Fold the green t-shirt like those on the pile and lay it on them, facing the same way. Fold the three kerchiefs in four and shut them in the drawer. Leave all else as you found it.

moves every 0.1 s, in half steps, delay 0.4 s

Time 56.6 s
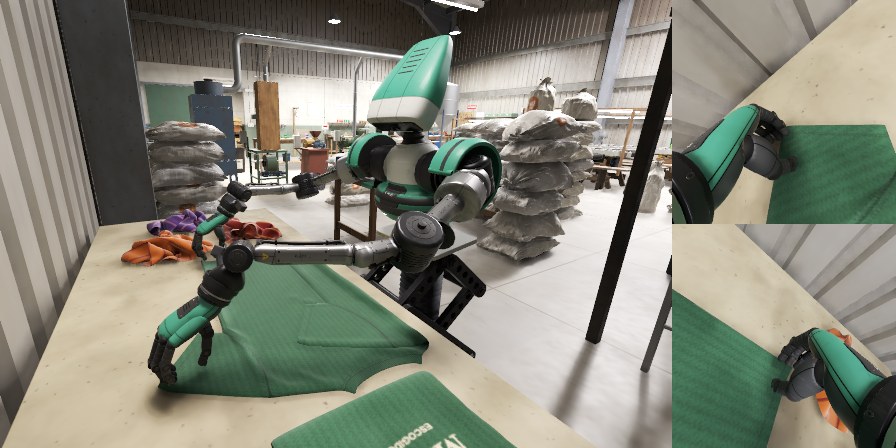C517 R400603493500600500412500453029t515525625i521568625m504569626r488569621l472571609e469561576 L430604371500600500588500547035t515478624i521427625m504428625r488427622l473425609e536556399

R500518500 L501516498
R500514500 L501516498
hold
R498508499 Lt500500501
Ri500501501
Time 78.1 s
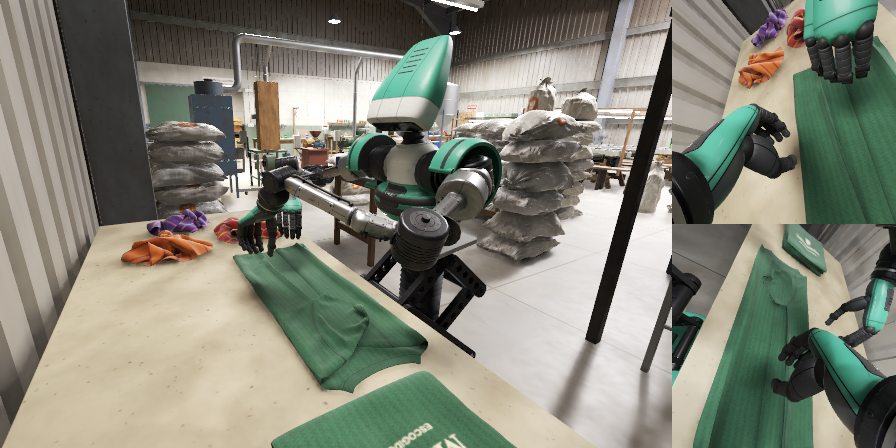C517 R469584493500600506523506403031t515524625i521570625m504570625r487570621l472572609e477556591 L448581453504600499570497428030t515476624i521431626m504431625r487430621l472428609e533553400

R515512489496484499500 L468516522501516503500
R509506493 L483508511501510503500
hold
hold
L502500501
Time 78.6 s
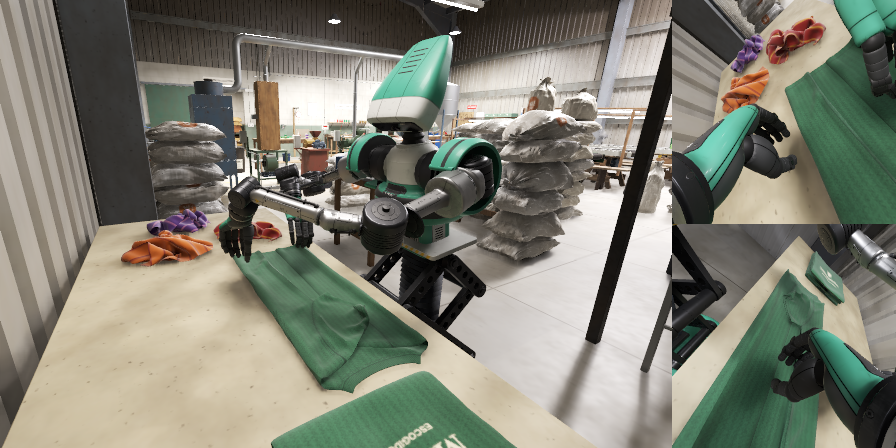C517 R476589487500600500545500411031t515524625i521570625m504570625r487570621l472572609e476561586 L433588462501600500549499413030t515476624i521431626m504431625r487430621l472428609e520551416

hold
L500500500 B499495500
B496486500
B493476501
B491468501
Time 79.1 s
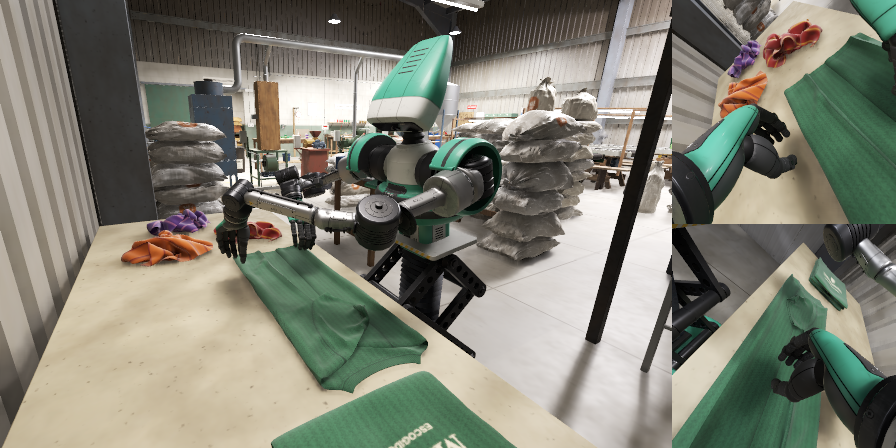C517 R476589486500600500547500412031t515524625i521570625m504570625r487570621l472572609e476562586 L432589463500600500547500412030t515476624i521431626m504431625r487430621l472428609e520551417

B489461501
B488456501
B487454501
B487455501
B488458501
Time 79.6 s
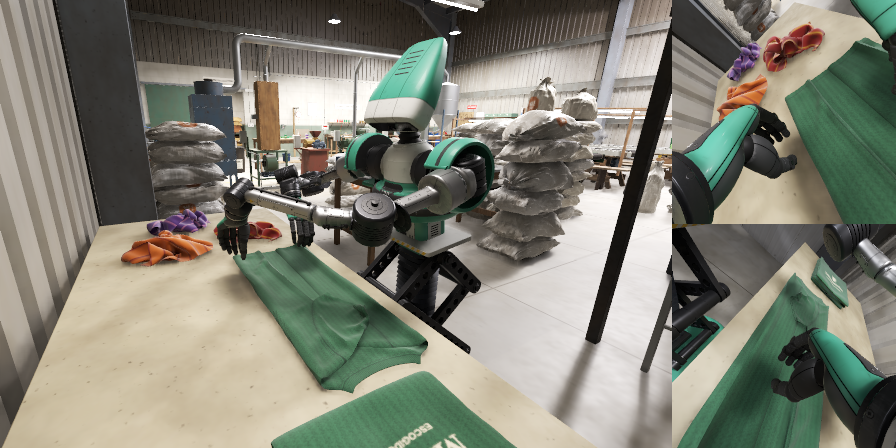C517 R474589496500600500547500412031t515524625i521570625m504570625r487570621l472572609e473562595 L430589472500600500547500412030t515476624i521431626m504431625r487430621l472428609e518551427

B489462501
B491469500
B494478500
B497488500
hold
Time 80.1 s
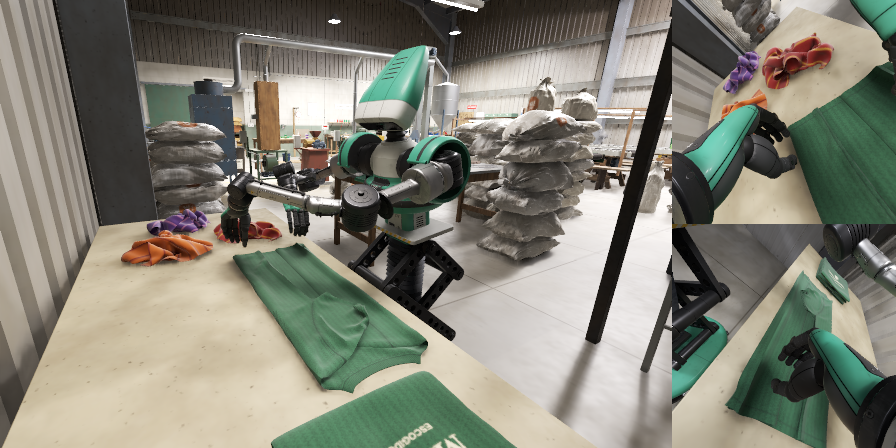C517 R469589522500600500547500412031t515524625i521570625m504570625r487570621l472572609e467562623 L424589499500600500547500412030t515476624i521431626m504431625r487430621l472428609e512551455

hold
hold
hold
hold
R500508500 L500506500
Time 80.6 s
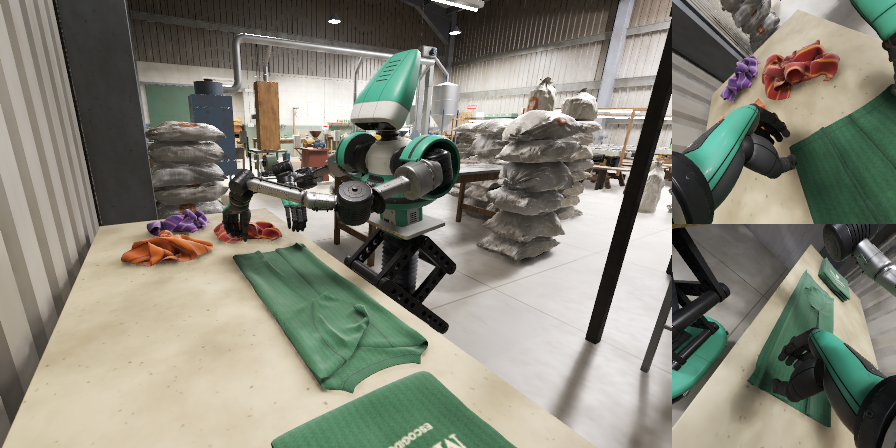C517 R467589530500600500547500412031t515524625i521570625m504570625r487570621l472572609e466562629 L423589506500600500547500412030t515476624i521431626m504431625r487430621l472428609e511551461

R501516498 L501516498
R501524496 L503524499
R501530498 L502530501
R501536498 L502534501
R501540498 L502536501
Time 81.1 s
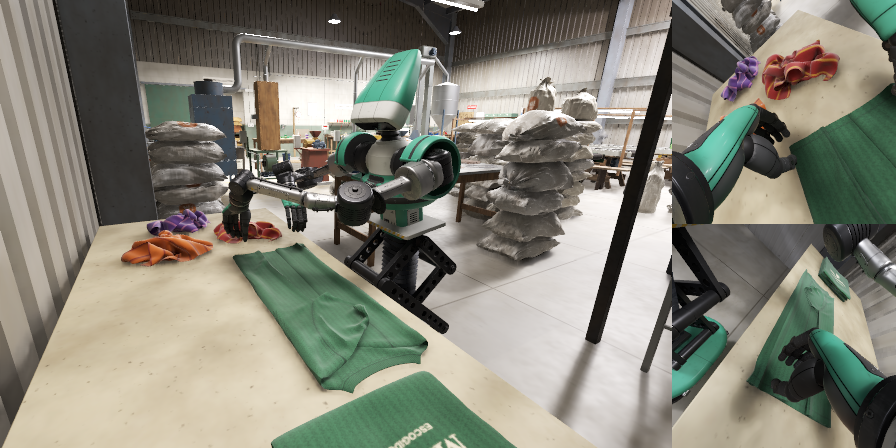C517 R467590530500600500547500412031t515524625i521570625m504570625r487570621l472572609e466562630 L423590506500600500547500412030t515476624i521431626m504431625r487430621l472428609e511552461

R501540498 L502538501
R501540498 L502540501
R501536498 L503536499
R501532498 L503532499
R499526497 L502524501
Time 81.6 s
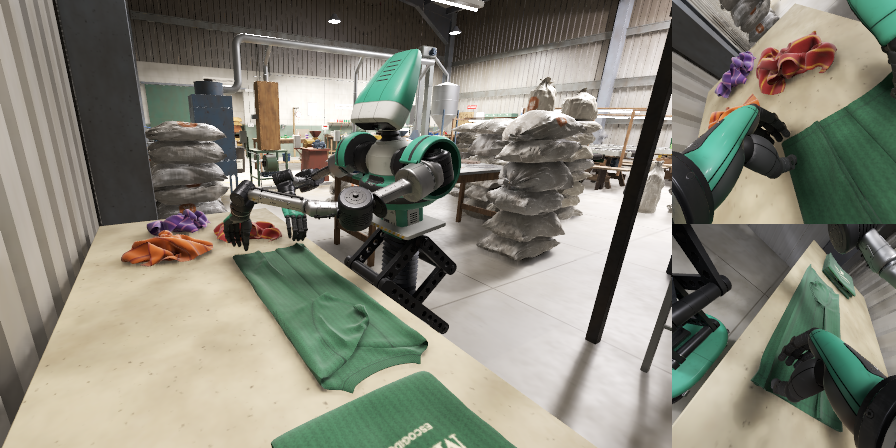C517 R467599529500600500547500412031t515524625i521570625m504570625r487570621l472572609e467564630 L423598506500600500547500412030t515476624i521431626m504431625r487430621l472428609e512555462

R501520498 L502518501
R500512500 L502510501
Lt500499500
Rm500500501 L501510498498502499500
Rt500501500 Lt501499500m500499500
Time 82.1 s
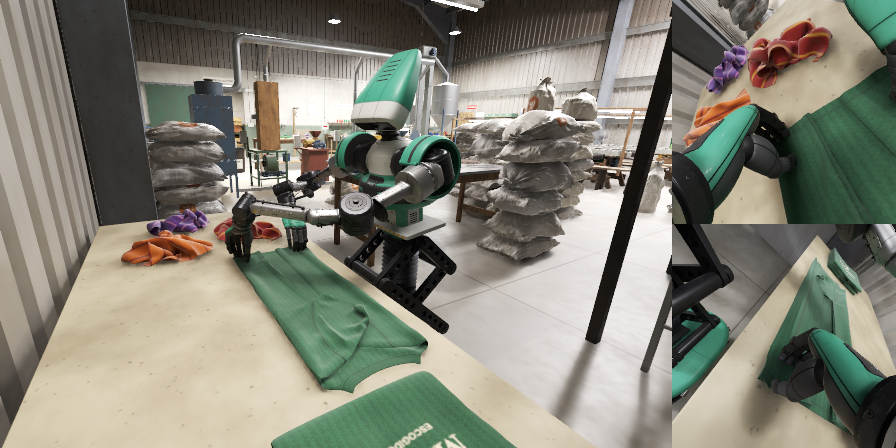C517 R467608528500600500547500412031t515524625i521569625m504569625r487570621l472572609e469567630 L423607506500600500547500412030t515476624i521431625m504431625r487430621l472428609e513559463

hold
Rt500504500i500499501m500498501r500498500l500497500 Lt501496500i500503500m500502500r500502500l500503500
Rt500506500i500497501m500495501r500496500l500495500 Lt501494500i500505500m500504500r500504500l500505500
Ri500496500m500495500r500496500l500495500 Lr500504500l500505500
Rt500506500i500494500m500494500r500496500l501495500 Lt500494500i500505500m500504500r500504500l500505500
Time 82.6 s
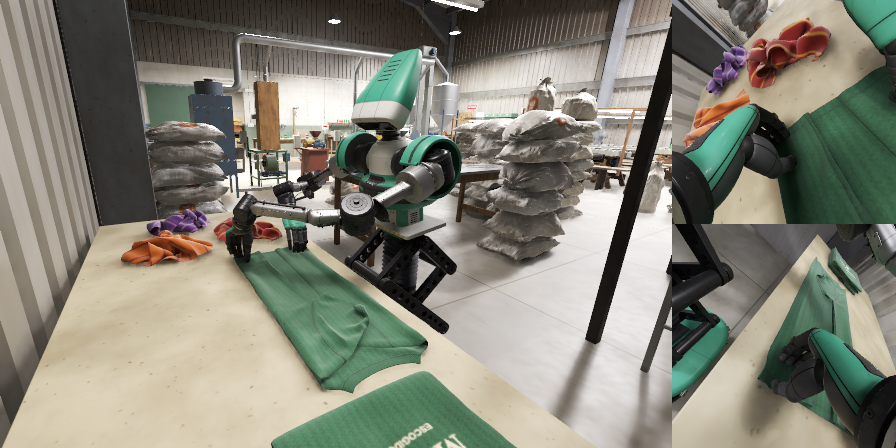C517 R467608528500600500547500412031t515523625i521569625m504569625r487570621l472572609e469567630 L423607506499600500547500412030t514476624i521431625m504431625r487430621l472428609e513559463

Rt500506500i500494500m500494500r500496500l501495500 Lt500494500i500505500m500504501r500504500l500505500
Rt500502500i500495500m500494500r500496500l500495500 Li500506500m500504501r500504500l500505500
Rt500501499i500493499m500494499r500496500l500496500 L499510497t500493500i500506500m500505500r500504500l500505500
Ri500493499m500493499r500496500l500496500 Lt501493499i500507499m500506499r500504500l500505500
Ri500494500r500496500l500495500 Lt501492499i500508499m500506499r500504500l500505500
Ri500495500m500495500r500495500l500495500 Lt501492499i500503499m500505500r500504500l500505500
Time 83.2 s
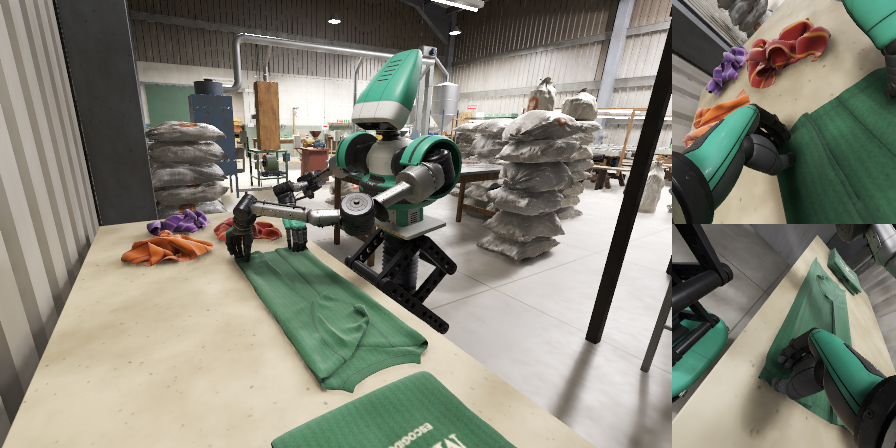C517 R467608528500600499547500412020t515527625i521563626m504562626r487564621l473563609e469567630 L424607506499600500547500412019t514471625i521437626m504437626r487437621l472436609e513559463

Ri500495500m500495500r500495500l500495500 Lt500493499m500505500r500505500l500505500
Ri500494500m500495500r500495500l500495500 Lt500493499m500505500r500505500l500505500
Ri500494499m501494500r500495500l500495500 Lt500498499m500506499r500505500l500505500
Ri500494499m501494500r500495500l500495500 Lt501490497i500505499m500503499l500501500
Rt501510498i500495498m500498498r500494500 Lt503476491i500512496m501506497r500503500
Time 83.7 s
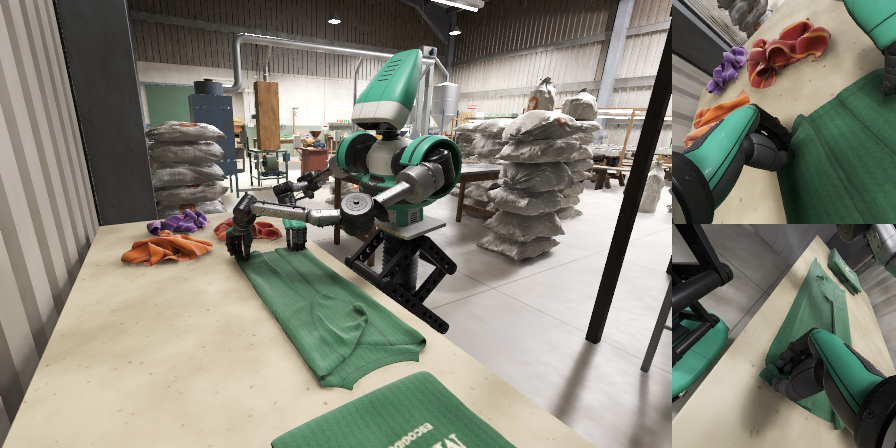C517 R467608528500600499547500412015t515526624i521556626m504556625r487558621l472557609e469567630 L423607506499600500547500412008t515465625i521442626m504443625r487442621l472443609e513559463

Rt502525493i499489495m500495497 Lt505464482i499519492m501509495
Rt504538485i498483492m501492495 Lt505463479i499520490m501511494
Rt505539482i498483491m501490495
Rt505539481i498482490m501490495 Li500520491
Ri497481489m501489495
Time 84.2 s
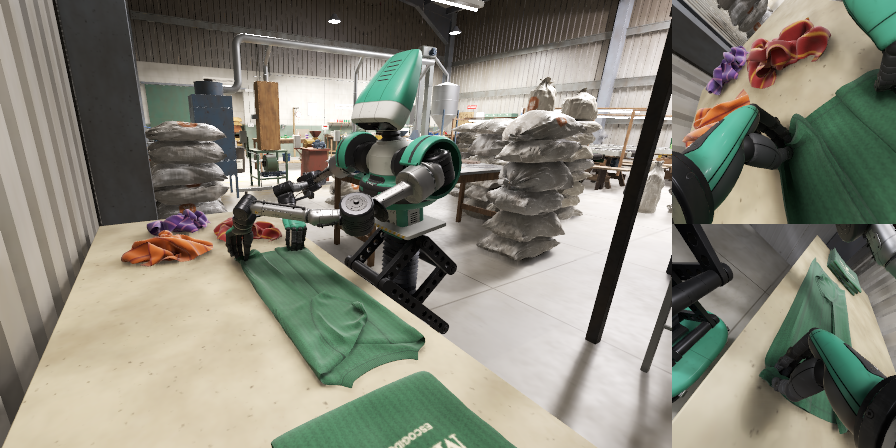C517 R467608528500600500547500412004t515529624i521546624m504549625r487549622l472549609e469567630 L423607506499600500547500412000t515459624i521443625m504446625r487449622l472448609e513559463

Ri497479489
Rt505538481m503489495 Li494518492
Li493514493
Rt505540481 Lt505467481
Ll500501500
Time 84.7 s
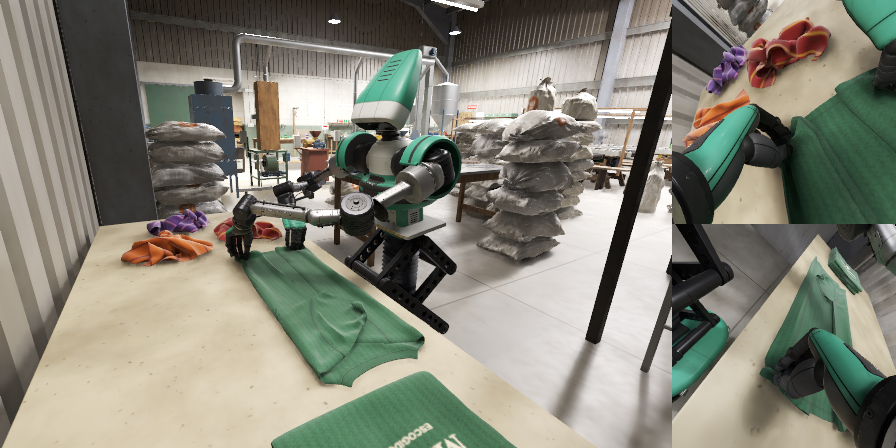C517 R467608529500600500547500412000t515533624i521547625m502547624r487547621l472549609e469567630 L423607506499600500547500412000t515457623i526447624m505445625r487450621l472447609e513559463

Li496516492
hold
hold
hold
hold
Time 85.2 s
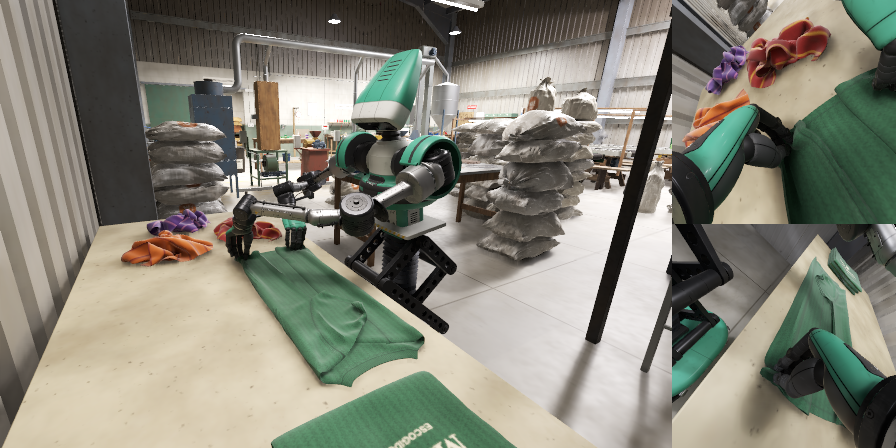C517 R467608528499600500547500412000t515534624i521547625m504547625r487547621l472549609e469567630 L423607506499600500547500412000t513456623i523446624m504444625r487450621l472448609e513559463

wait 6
R503500499 L501500496
R503490497 L502488494
R505478491 L502476490
R509464488t505539480 L505464487
R511458487 L508458484
R511456483 L511456483e507480477
R512458479 L510458480
R513460477 L511460476
